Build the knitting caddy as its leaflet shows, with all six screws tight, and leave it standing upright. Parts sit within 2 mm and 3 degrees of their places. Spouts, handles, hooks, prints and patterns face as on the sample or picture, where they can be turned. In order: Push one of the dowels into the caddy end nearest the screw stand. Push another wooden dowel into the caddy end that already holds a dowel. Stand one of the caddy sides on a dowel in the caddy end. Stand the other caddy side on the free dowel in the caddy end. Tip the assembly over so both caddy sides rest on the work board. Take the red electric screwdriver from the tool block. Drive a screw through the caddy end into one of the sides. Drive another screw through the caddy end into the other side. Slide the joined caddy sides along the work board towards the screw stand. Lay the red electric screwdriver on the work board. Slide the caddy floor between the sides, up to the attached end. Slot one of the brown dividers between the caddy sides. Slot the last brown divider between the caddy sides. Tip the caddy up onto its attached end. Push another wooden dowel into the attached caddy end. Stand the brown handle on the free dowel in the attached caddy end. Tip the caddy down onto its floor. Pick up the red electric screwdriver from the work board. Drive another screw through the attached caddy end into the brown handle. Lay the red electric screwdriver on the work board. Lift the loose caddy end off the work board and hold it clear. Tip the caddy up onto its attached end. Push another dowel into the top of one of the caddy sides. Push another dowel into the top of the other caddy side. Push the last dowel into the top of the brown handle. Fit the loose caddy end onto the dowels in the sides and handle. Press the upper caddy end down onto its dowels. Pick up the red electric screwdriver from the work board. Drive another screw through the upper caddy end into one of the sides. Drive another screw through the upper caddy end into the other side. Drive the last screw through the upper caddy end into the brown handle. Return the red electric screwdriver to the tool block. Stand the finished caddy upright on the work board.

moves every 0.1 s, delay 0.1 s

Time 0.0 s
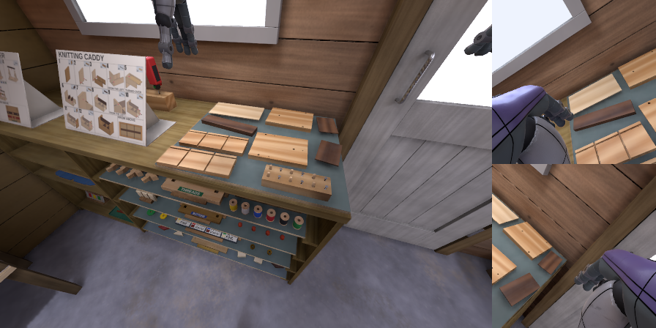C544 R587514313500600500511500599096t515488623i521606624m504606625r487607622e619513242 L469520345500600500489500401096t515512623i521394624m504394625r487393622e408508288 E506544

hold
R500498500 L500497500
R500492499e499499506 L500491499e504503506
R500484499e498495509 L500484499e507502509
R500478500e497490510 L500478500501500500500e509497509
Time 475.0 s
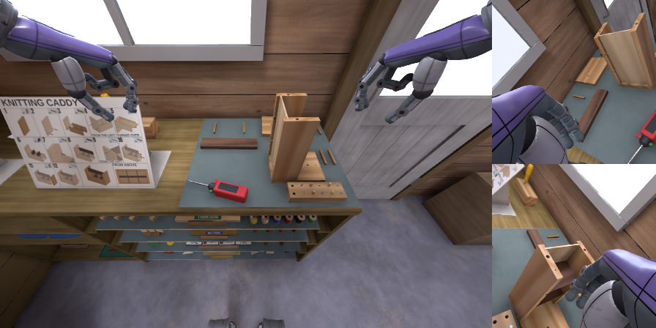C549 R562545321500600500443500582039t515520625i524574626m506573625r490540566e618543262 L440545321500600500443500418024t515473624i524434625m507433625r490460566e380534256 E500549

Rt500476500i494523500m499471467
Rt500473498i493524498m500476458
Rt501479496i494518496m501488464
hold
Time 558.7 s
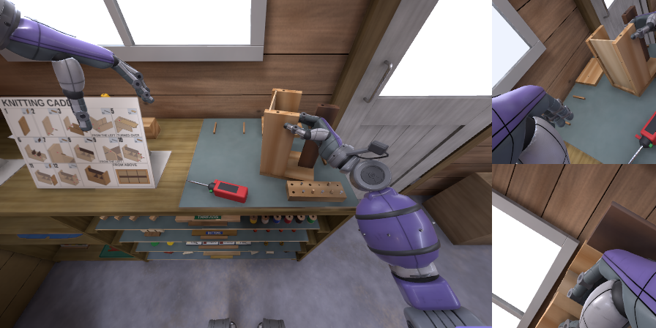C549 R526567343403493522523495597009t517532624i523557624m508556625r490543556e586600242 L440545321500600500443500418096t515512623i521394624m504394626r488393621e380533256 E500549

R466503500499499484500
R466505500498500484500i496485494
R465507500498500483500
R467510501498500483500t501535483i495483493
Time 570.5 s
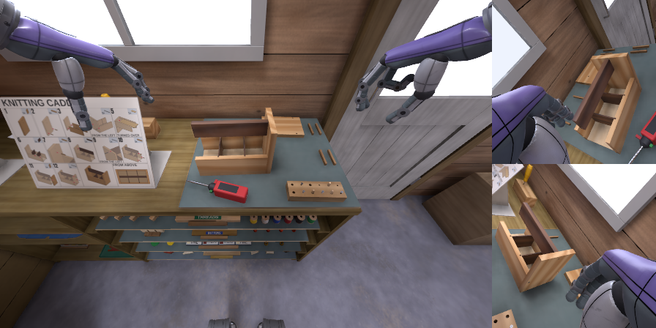C549 R563545322500600500443499582038t515520624i524573625m506573626r490540566e615549266 L440545321500600500443500418096t515512623i521394624m504394626r488393621e380533256 E500549

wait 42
Rt500498501i500503501m500501500
Rt500490502i500512502m500507501r500499508
Rt500479501i499520501m499518501r499502529
Rt500473499i498527498m498527500r498531552
Rt500477497i497519498m498524499r498558547
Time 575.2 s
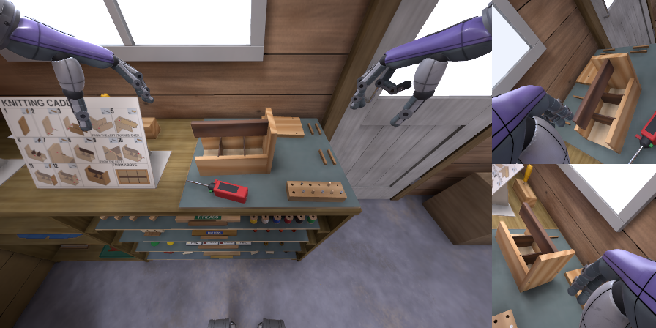C549 R563545322500600500443499582075t515501626i523593627m505590627r489542597e615549266 L440545321500600500443500418096t515512623i521394624m504394626r488393621e380533256 E500549

Ri498511498m499516498r499559526
Ri499505499r499540504
Rr500518498
hold
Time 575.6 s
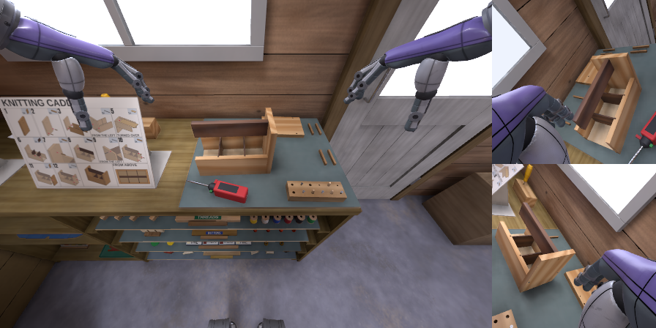C549 R563545322500600500443499582096t515488623i521605624m504606625r488604622e615549266 L440545321500600500443500418096t515512623i521394624m504394626r488393621e380533256 E500549

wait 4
R499501500t500502501i500498501m500499500
R495504500499501501500t500511501i500490501m500493500r500494500
R488509500499504504500t500517501i500485501m500488500r500488500
R478516501499507507500i500487500m500487500r500488500
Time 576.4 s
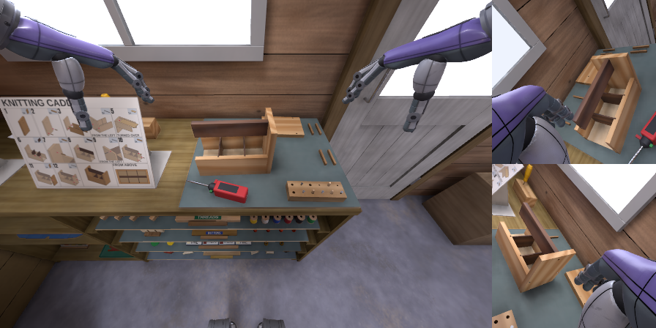C549 R561546322498600500444499583091t515494624i521599626m504602625r488603622e614550266 L440545321500600500443500418096t515512623i521394624m504394626r488393621e380533256 E500549

R470521501498510510500t500510500i500489500m500487500r500488500
R465525501498512511500t500505500i500495500m500495500r500490500
R462527501498513512500i500496500m500495500r500495500
R461528502498513513500t500504500i500499500m500499500r500496500
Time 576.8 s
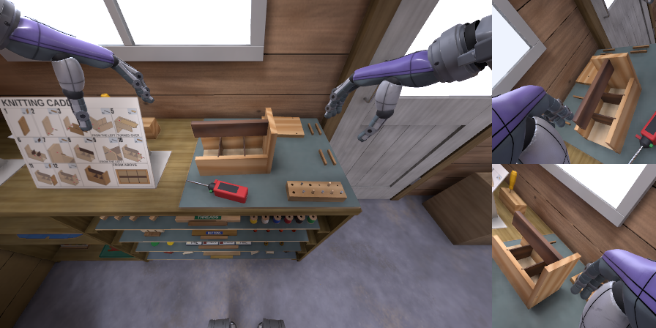C549 R547556322484599499458495591065t515507624i521587625m504589625r488588622e611559266 L440545321500600500443500418096t515512623i521394624m504394626r488393621e380533256 E500549

R461528504498513513500t501508500i500497500m500498500
R461528506499513512500t500501500i500499500
R461528507499512512500t500498500m500498500
R460530507498513513500
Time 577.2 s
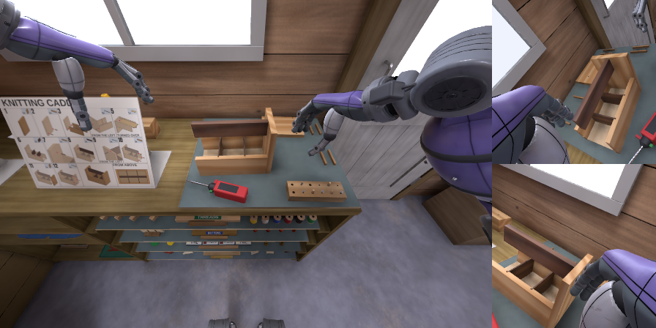C549 R530568324466594501478491597059t515512624i521584625m504587625r488586622e603571268 L440545321500600500443500418096t515512623i521394624m504394626r488393621e380533256 E500549

R460530506498513513500
R461529503498513512500
R459530500498513512500
R460529497499513512500
